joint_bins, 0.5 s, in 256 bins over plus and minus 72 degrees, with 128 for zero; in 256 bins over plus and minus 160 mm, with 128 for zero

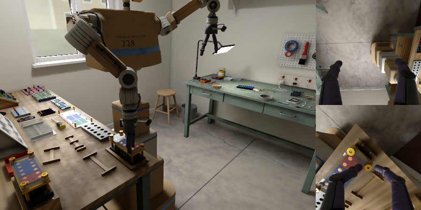R joints 86 26 -134 83 -44 1 -163, 393 -288 894, 0 0 -100, 67 -75 0, 29, tips 0 -23 146, 0 22 146. L joints 135 39 -116 108 -84 33 -117, 362 305 1242, 0 0 -100, 0 -100 0, 126, tips 0 75 146, 0 -74 147. Torso joints 666. Base. Camera 984 -708 1371, -67 65 -36, 70 72 0

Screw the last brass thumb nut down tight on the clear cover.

128 128 127 127 129 129 126 31 128 129 128 128 129 128 128 128 128 128 128 128 128 255 128 128 128 128 128 128 128 128 128 128
